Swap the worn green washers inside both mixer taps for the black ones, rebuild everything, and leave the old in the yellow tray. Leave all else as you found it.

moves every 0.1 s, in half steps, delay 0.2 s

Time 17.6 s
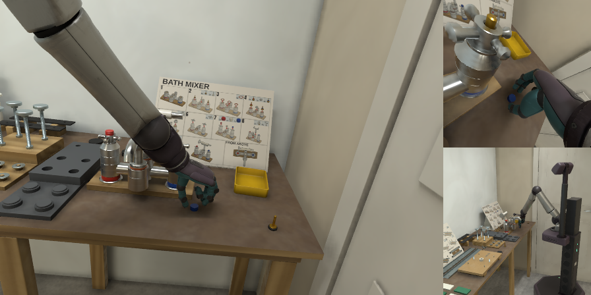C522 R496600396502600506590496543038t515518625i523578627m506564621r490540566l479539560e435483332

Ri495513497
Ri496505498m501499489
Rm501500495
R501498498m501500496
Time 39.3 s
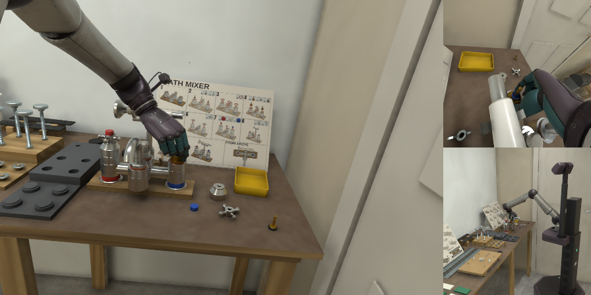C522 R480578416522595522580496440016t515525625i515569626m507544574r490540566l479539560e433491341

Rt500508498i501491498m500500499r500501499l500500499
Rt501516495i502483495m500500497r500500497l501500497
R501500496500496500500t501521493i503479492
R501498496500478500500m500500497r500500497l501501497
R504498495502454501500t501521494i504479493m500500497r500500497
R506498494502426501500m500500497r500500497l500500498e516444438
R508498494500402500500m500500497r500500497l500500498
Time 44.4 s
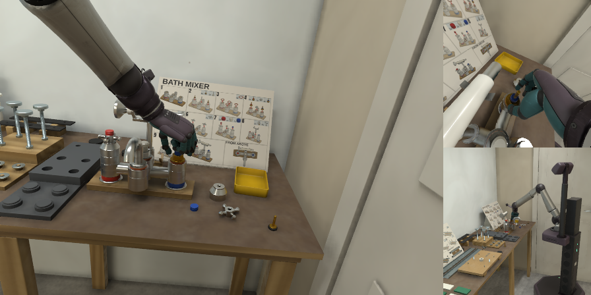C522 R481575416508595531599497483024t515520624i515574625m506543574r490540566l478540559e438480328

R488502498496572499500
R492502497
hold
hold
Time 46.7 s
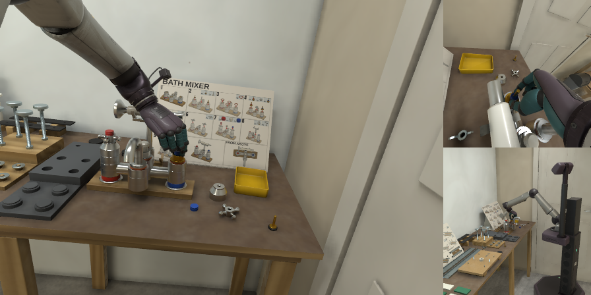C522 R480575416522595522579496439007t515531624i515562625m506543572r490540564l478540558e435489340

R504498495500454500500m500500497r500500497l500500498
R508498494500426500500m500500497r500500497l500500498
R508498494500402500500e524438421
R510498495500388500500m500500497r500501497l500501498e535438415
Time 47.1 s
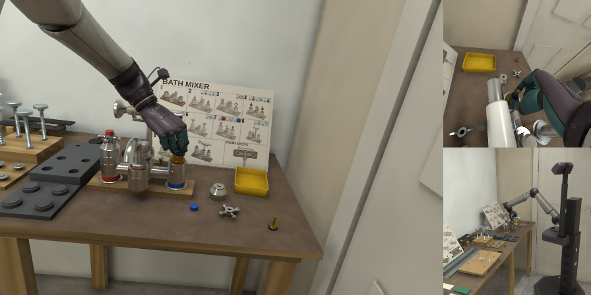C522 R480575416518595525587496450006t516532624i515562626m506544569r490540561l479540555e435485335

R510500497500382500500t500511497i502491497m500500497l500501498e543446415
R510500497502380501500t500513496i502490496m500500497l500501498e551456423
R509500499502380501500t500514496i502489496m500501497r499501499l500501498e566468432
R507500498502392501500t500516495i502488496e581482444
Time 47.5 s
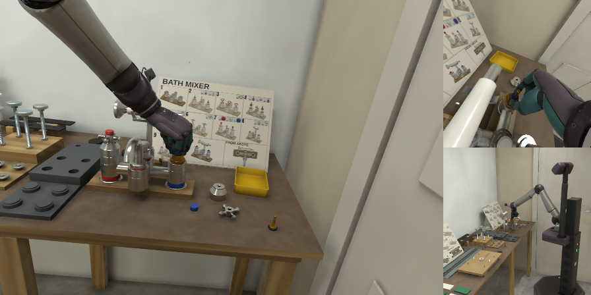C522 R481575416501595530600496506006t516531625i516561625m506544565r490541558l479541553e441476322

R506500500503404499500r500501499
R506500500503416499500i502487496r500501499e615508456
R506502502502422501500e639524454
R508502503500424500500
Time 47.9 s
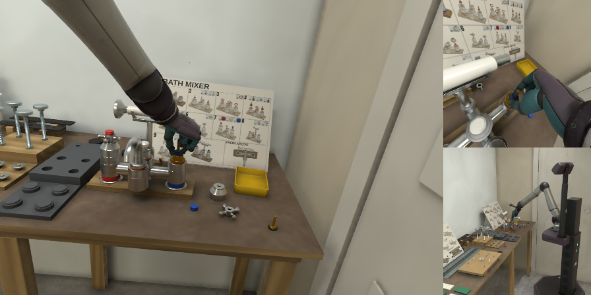C522 R481575416484595526580497560006t516532624i516561625m506545563r490542557l478542551e455474314

R507500505502424501500e676564448
R504502506501416503500e693596447
R504500506501406503500
R504498506501402503500
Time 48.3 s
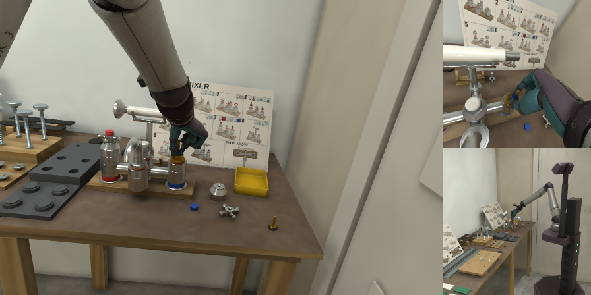C522 R481575416476595517549497587006t516532624i516561625m506545563r490542556l478542551e479482306

R504498506503408503500
R505498504503426503500
R504498501503454503500e560590504
R502498501501476503500
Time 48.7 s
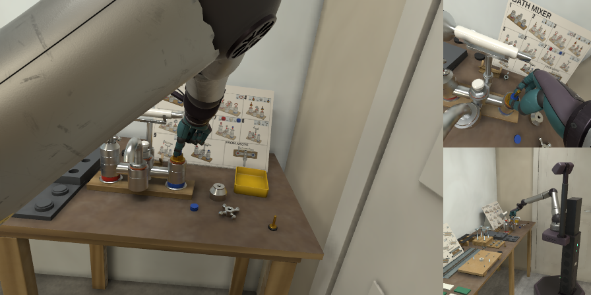C522 R481575417470595503502497600006t516531625i516561625m506545563r490542556l478542551e504503303

hold
Rt498516495r500501499
hold
hold
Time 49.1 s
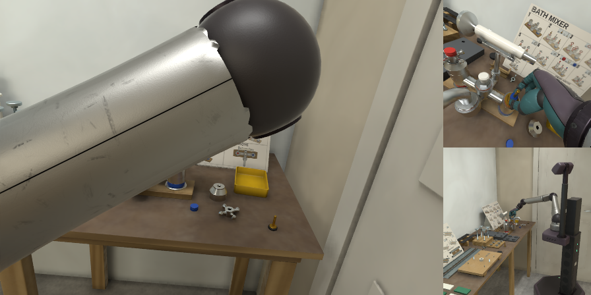C522 R481575417469595500487496599006t517531625i516561625m506545563r490542556l478542551e507509303

R503498499499504502500t499509498i501493498
R503498499499508502500t500501500i500499500
R503498499499510502500t500498500i500502500
R501500498500512500500t500496500i500504500
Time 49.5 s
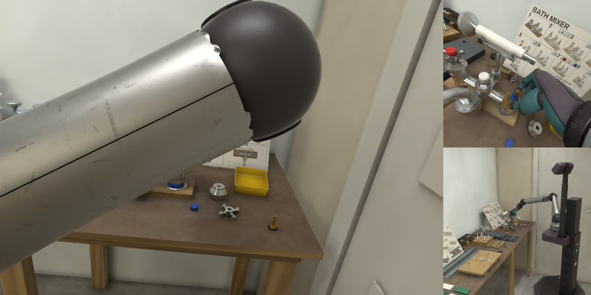C522 R481574417469595500487496599007t517531625i516561625m506545563r490543556l478542551e507509303

R501500498500516500500t499495500i500506500m500500502r500499502l500499501
R499500497500522500500t498495499i499505500m500499505r500499504l500498504
R499498496500538500500t498498499m500500506r500497505l500499503
R496500494500556500500t499500500m500500506r500499506l501499505
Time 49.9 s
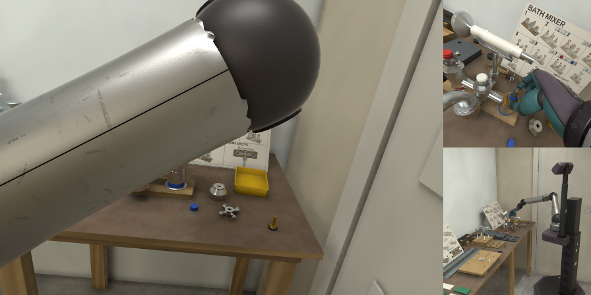C522 R482575417469595502494496600014t517526625i516566625m506545564r490542557l478541552e505506302

R496500492500572500500
R494502492500582500500r500500504l500500503
R497498490501588498500m500500502l500500502e307372546
R499494491501586498500m500500502r500500502e298396556
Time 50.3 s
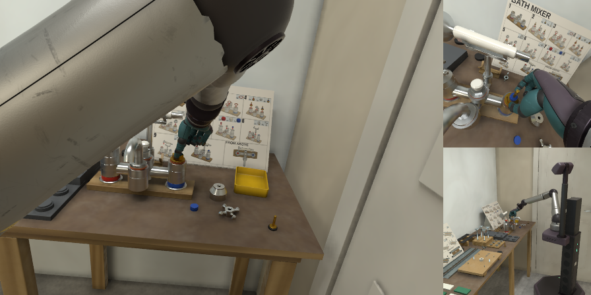C522 R481575417470595510523497597016t515525625i515568625m506544571r490541563l479540557e491489304

R498490493503582499500m500500502e307424554
R500488494503578499500t500501499m500500502r500500501l500500501e328452549
R498490495503580499500e345474547
R498490495501584498500e365490545
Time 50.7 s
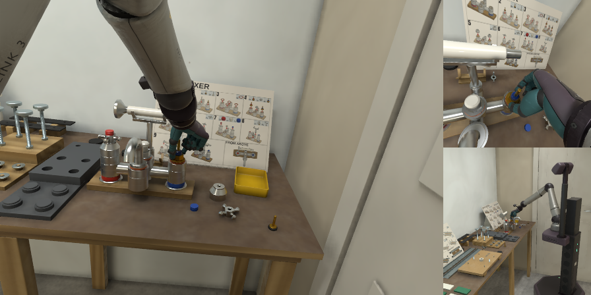C522 R481576416478595521563498577017t515524625i515569625m506544573r490541566l478540559e462475312

R497492497501588496500e388502545
R494494498501598496500
R494496498499612496500
R492498499499622497500
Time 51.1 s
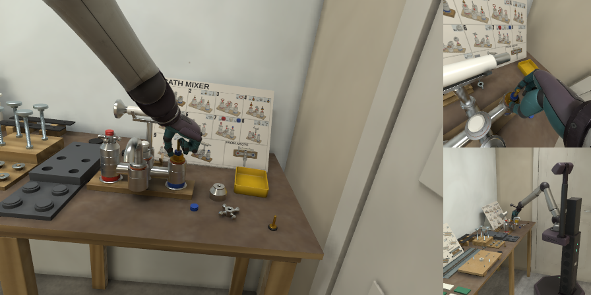C522 R481575415489595529591498542015t515526624i515568625m506544574r490540566l478540559e443474318

R490498499499628497500
R488500498499622497500
R486502497496612499500
R488504498496582499500
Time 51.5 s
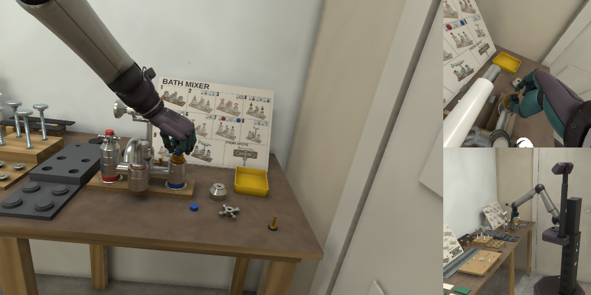C522 R481574416509595531598497480015t515526624i515568625m506544574r490540566l478540559e434482331

R492504497496550501500
hold
hold
hold
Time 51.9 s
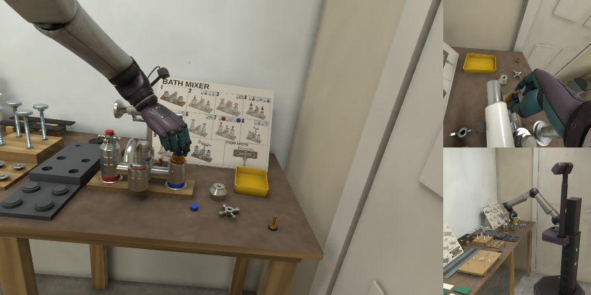C522 R480574416522595523580496441015t515526624i515568625m506544574r490540566l478540559e432489339

R501500498500500500500
Ri500498500
Rt500503500i500496500
R501498498i500496500
Rt500503501i500496500
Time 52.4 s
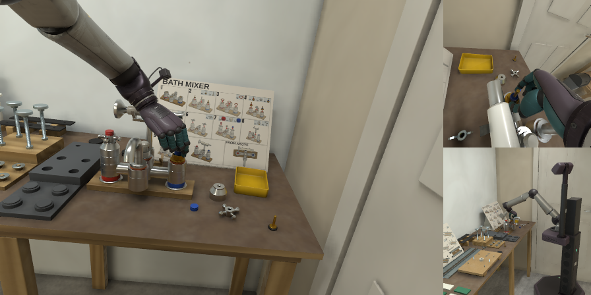C522 R480575416522595522579496439015t515526624i515568625m506544574r490540566l478540559e432490340

Rt500503501i500495500
Rt499503500
Ri500499500
Rt500505498i501495498r500500499
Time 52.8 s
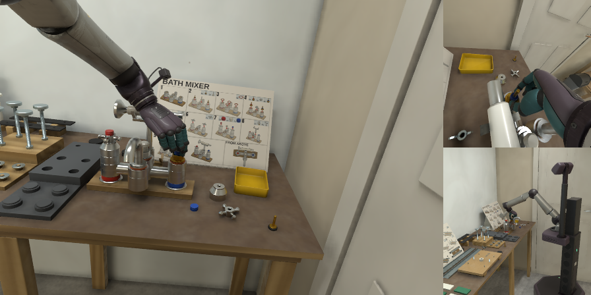C522 R480574416522595522579496439009t515529625i515563626m506544574r490540566l478540559e432490340

Rt501510497i502490497m500500497r500500497l501500498
Rt501514496i502486495
Rm500500497r500500497l501501497
R501498496500484500500t501512497m500500497r500500497
R503498497500462500500t501507498i501492498m500500497r500500497l500500498e509470469
R506498496500434500500t501504499i501495499m500500497r500500497l500500498
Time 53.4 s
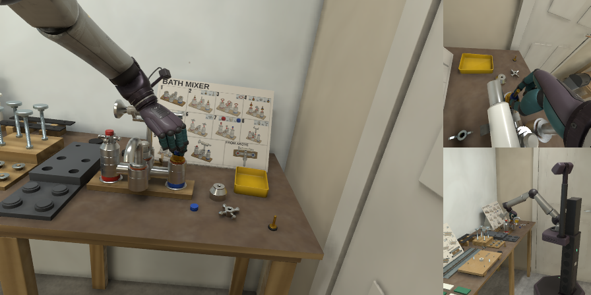C522 R480575416522595522580496440006t515531624i515561625m507544570r490540562l479540556e432489340

R508498496502408501500m500500497r500500497l500500498
R510498497502392501500t500505499m500500497r500501498l500501498
R510498497500382500500
R508498496500380500500t500507498i501494498r499501499
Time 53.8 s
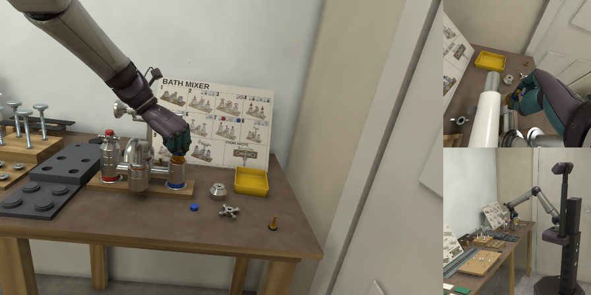C522 R481574416510595529597496478008t516530624i516561625m507544566r490540559l479541554e435481330

R507500498500378500500t499509498i501493498m500500498r499501499l500500499
R507500498500388500500t499511497i501492497r500501498l500500498
R507500498502402501500t499512497i501490497
R507500498502416501500t499513496i502489496m500501499r500501499
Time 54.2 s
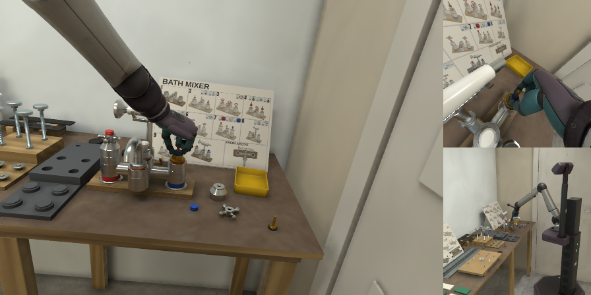C522 R481574416490595529591497541007t517530624i516561625m507544564r490542557l478541552e443474319

R506502500502422501500t499513496i502487496e638516451
R506502500500426500500t499514496l500501500
R506500502502426501500r500501499e669552449
R506502502501424503500
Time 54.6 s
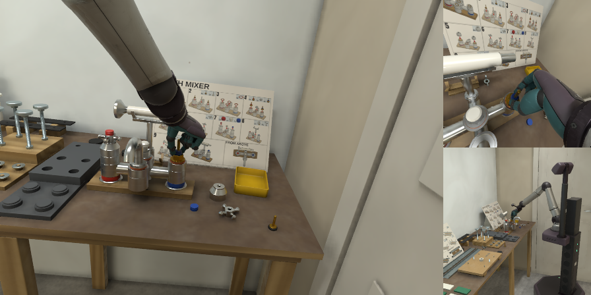C522 R481574416479595522565497576007t517531624i516561625m507545563r490543556l478541551e462475312

R505502504501412503500
R504500506501402503500e699650458
R504498506501404503500
R505498504502416505500
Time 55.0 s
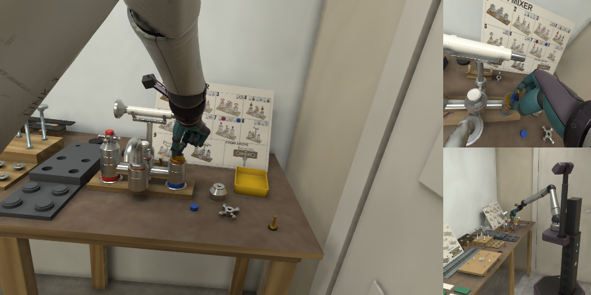C522 R481574417472596510526497597007t517531624i516560625m507545563r490543556l478542551e491489304

R506498502502442505500
Rt497515495
R504498499501486503500
hold
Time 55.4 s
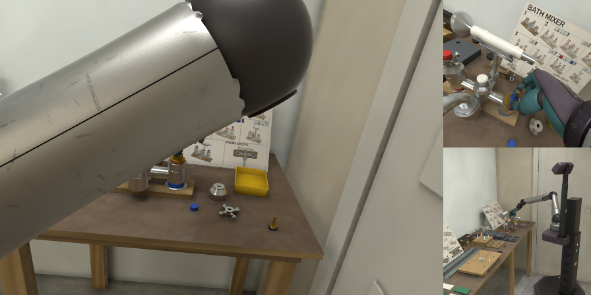C522 R481574417469595500489496599007t518530625i516560625m507545563r490543556l478542551e506507304

hold
hold
R503498499500504500500t497511497i502491497
R503498499500508500500t499504499i501497499
R503498499500510500500t500499500i500501500
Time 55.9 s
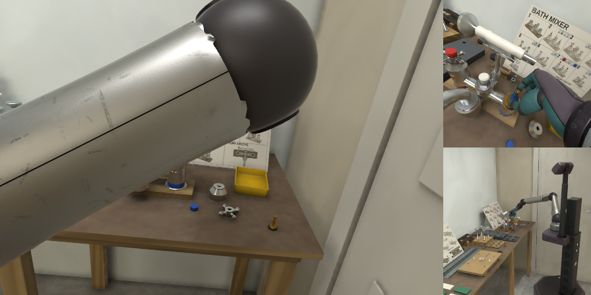C522 R481574417469595500487496599007t518530624i516560625m507545563r490543556l478542551e506508304

R503498499499512502500t500497500i499503500
R503498497499514502500t499495500i499505500
R501500496499522502500t499497500
R500500494498538499500i500503500m500500502r500499501l500499501
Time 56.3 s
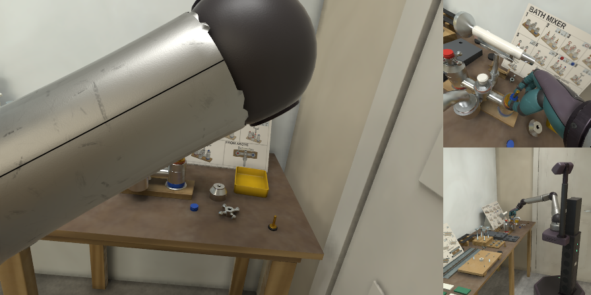C522 R482574417469595502492496600011t518527625i516562625m507545563r490543556l478542551e505505303

R496500492498558499500t499500500i500502500m500501504r500499502l500500503
R496500492498574499500t498500500i500502501m500499505r500498506l500499504
R494500492500582500500m499498507r500499504l501498506
R497498490501586498500i500501500r500499506e319384544
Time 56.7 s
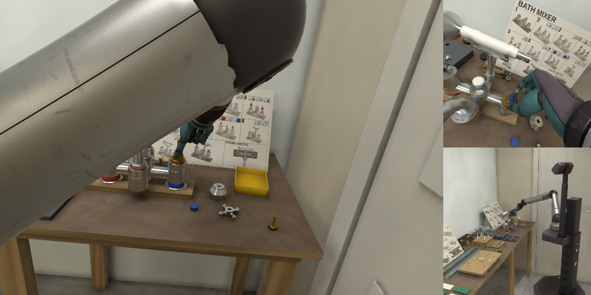C522 R482575417470595507513497599016t517525625i515567625m507546566r490542558l478542553e496493303

R499496491503584499500t499500500m500499504r500499505l500500502e311406549
R498492493503582499500m500500502r500499503l500500501e314432551
R498490493503578499500m500500502e328454549
R498490495503578499500e340474549
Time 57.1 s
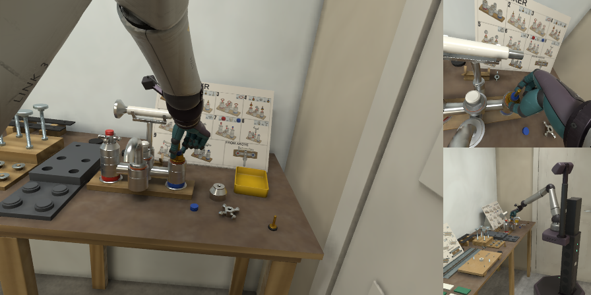C522 R481576416476595519555498584016t515525625i515568625m506543572r490540565l478540558e468477310

R498492495501582498500l501499501e360488548
R497492497501586496500r500500501e382502545
R494494498499596496500
R492496497499610496500
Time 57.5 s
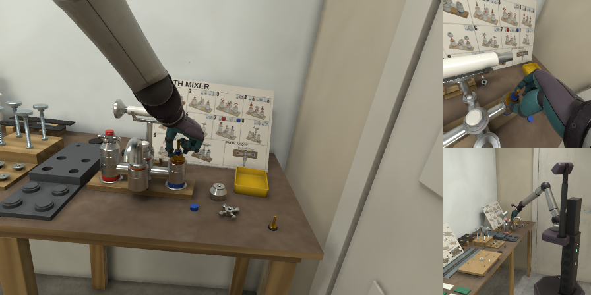C522 R481575416485595528584498554016t515525625i515569625m506543574r490540565l479539559e446474317

R490498499499622497500
R490498499499628497500
R488500498499624497500
R488502498498612499500
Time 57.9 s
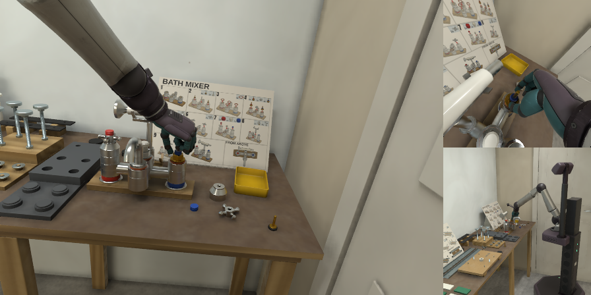C522 R481574416503595532600497499016t515525625i515569625m506543574r490540566l479539559e435479327

R488502498498586499500
R491504497497552501500
R494502498
hold
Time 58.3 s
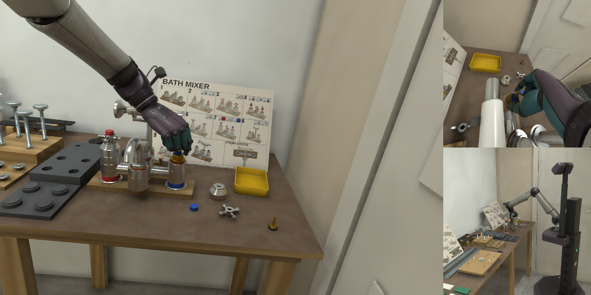C522 R481574416521595525583497445016t515525625i515569625m506543574r490540566l479539559e431489339

hold
R501500498
Rt500502500
Rt500506500i500495500
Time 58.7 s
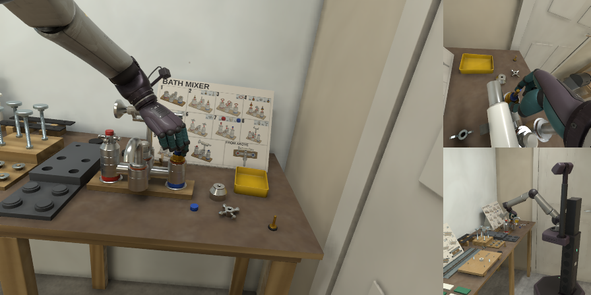C522 R480574416522595523579496439016t515525625i515569625m506543574r490540566l479539559e431490340

Rt500506500
Rt500506500i500495500
Rt500506500i500495500
Rt500500499i500495500
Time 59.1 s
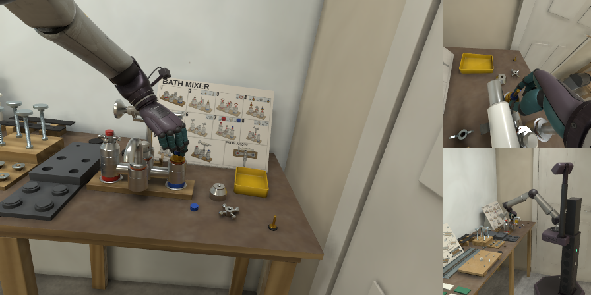C522 R480574416522595523580496439008t515530625i515564626m506543574r490540566l479539559e431490340

Rt500505498i500495498
Rt500508497i501493497m500500498r500501498l500501498
Rt500510497i501492497m500500497r500500497l500500497
R501498496500486500500t500509498m500500497
R504498495500466500500t500507499i501494499m500500497r500500497l500500498e510472472
R506498494500436500500m500500497r500500497l501501498
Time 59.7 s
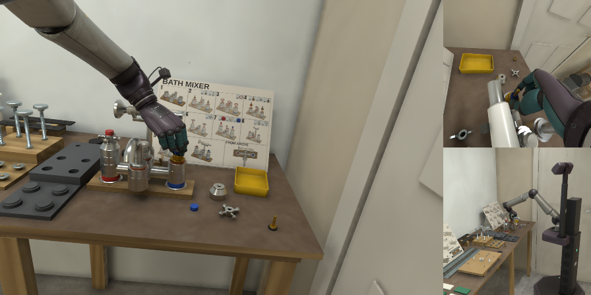C522 R480574416521595523580496440006t515532624i515562625m506543571r490540563l479539557e431490340

R510498495500412500500i501493498m500500497r500500497l501501498
R512500496500392500500m500500497r500501498l500501498
R512500496500384500500
R510500497500380500500t500510497i501494498m500501498r499501498l500501498
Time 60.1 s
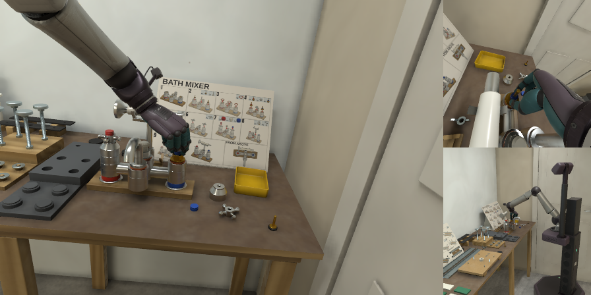C522 R481574416511595529597496476007t516531625i515562625m506544568r491540560l479540554e433481330

R510500497500378500500t499512496i501493498m500501498r499501498
R509500499502388501500t498513496i501491498m500501497r500501498l500501498
R509500499503402499500t498514496i501490497r500501498
R507500498503416499500t498515495i502488496
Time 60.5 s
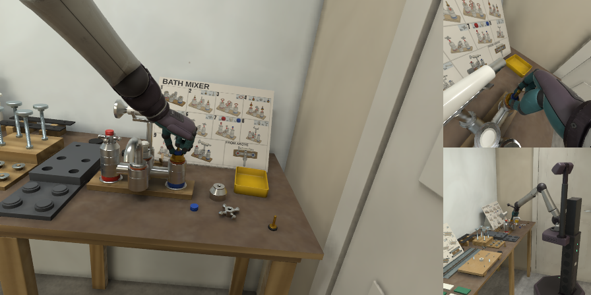C522 R481574416491595529592497539007t517531625i515562625m506545565r490542558l479541552e442474319

R506502500503424499500t498516495i502487496m500500499r500501499e635512455
R508502501500426500500e655528451
R508502503500426500500e669546449
R508502503501426503500e675568450
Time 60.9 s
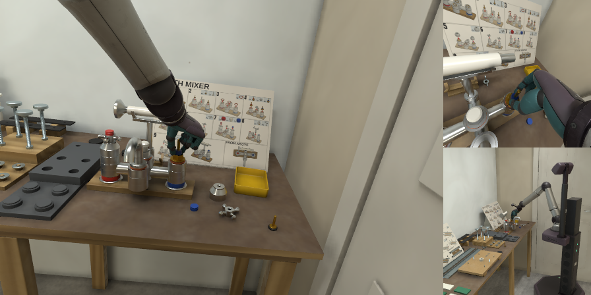C522 R481574416480595523566496575006t517532624i515562625m507545563r490543556l478542551e461475312

R507502505501416503500
R506502506501404503500
R506500506501402503500
R506500506503410503500
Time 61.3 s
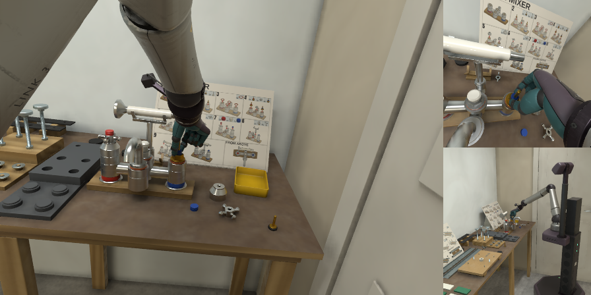C522 R481574416473596511529497596006t517532624i515561625m507545563r490543556l478542551e488487304

R508500503503436503500
R506500502503462503500
hold
R504500499
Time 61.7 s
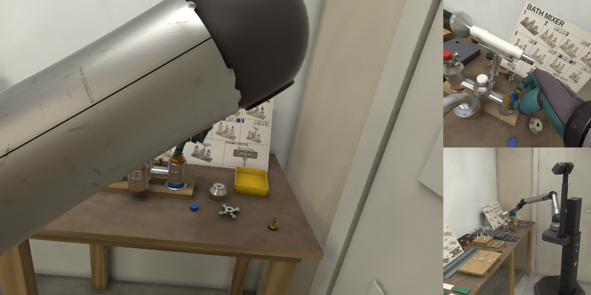C522 R481574417470595500489497599007t518531625i515561625m507545563r490543556l478542551e505506304

Rt495516495i502488496
hold
Rt496514496i502490497
R504500499499504502500t498506499i501496499
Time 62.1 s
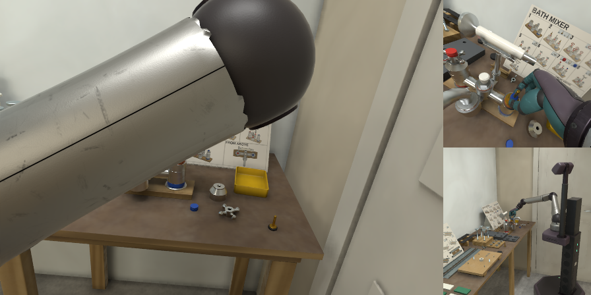C522 R481574417469595500486496599007t518531625i516561625m507545563r490543556l478542551e506507304

R504500499500508500500t500499500i500501500
R503500499500510500500t500497500i499503500
R503500499500510500500t499496500i499505500
R501500498499514502500t497495499i499506500m500499504r500499502l500499501
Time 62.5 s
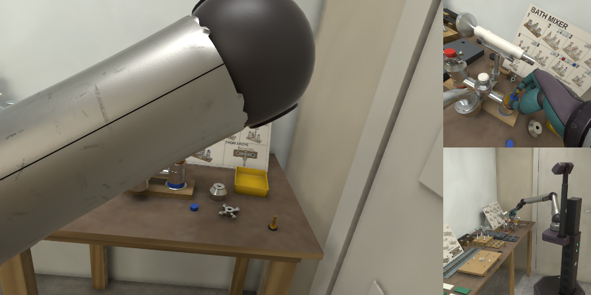C522 R482574417469595500489496599009t519529625i516562625m507545563r490543556l478542551e505506303

R499500496499520502500t497495499r500497504l501497503
R498498495500536500500t496496499i500502500m500499508r500498506l500498505
R496498494500554500500t498499500l500499503
R496500492500570500500t499501500m500501504l500500502
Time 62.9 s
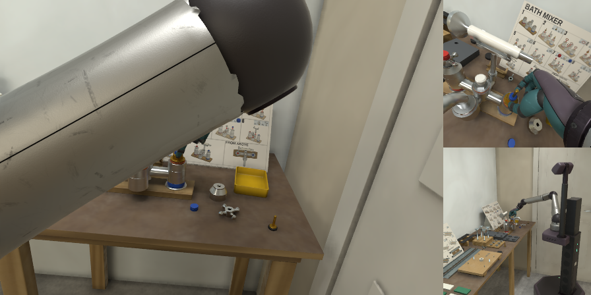C522 R482574417469595503499496600017t516524624i515568625m507543568r490540560l479539554e503502303

R496500492500582500500m500500502r500500502l501500502
R499500491501588498500m500500502r500500502e317378543
R499496491501586498500t500501500r500500502l500500502e305398552
R499492491503582499500m500500502r500500502l500500502e312426552
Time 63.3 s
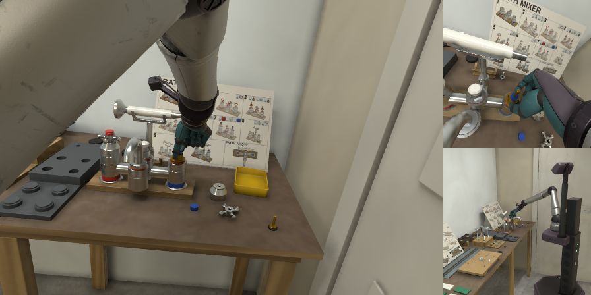C522 R481575416472595514538498592016t515525624i515568625m507543572r490540564l479539557e483484306

R498488493503578499500e326452549
R498490495503576499500e339472547
R498490495501580498500e354488546
R497492497501582496500e376500545
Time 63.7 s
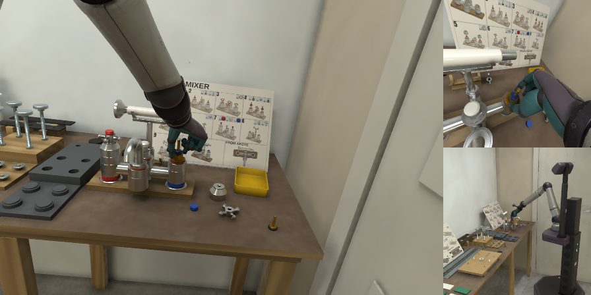C522 R481575416480595524573498568016t515525624i515568625m507543574r490540566l479539559e456474313

R495492496499590496500
R494496498499604496500
R492498497499618497500
R490498499499626497500
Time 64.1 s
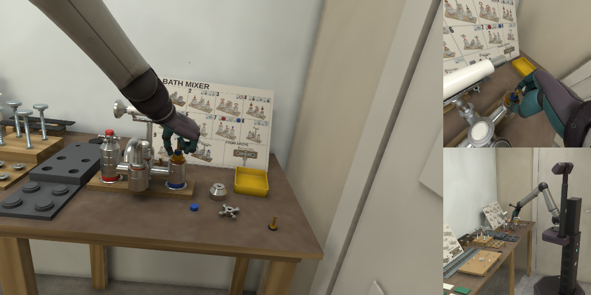C522 R481574415494595531596497528016t515525624i515568625m507543574r490540566l479539559e439475320

R487500500499626497500
R485500499498616499500
R487502500498596499500
R490502499498562499500
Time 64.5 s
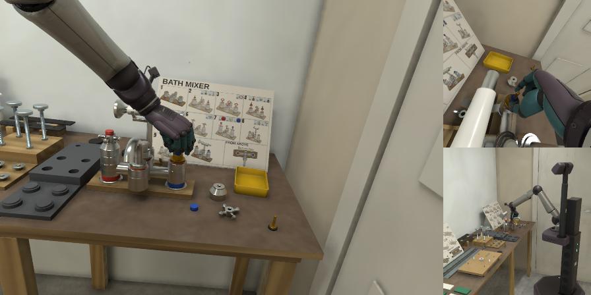C522 R481574416515595529593497463016t515525624i515568625m507543574r490540566l479539559e431484333

hold
hold
hold
hold
